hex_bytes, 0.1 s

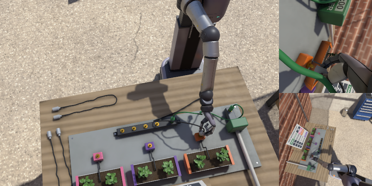R 329 1345 436, -50 61 -61, 78 2 -62, 14, tips 12 25 104, 20 51 105, 7 53 106, -8 36 47. Base. Camera 2263, 0 90 44, 100 0 0

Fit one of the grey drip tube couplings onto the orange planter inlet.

82A802825800800800FF2800800800800800800800800800800800800800800800
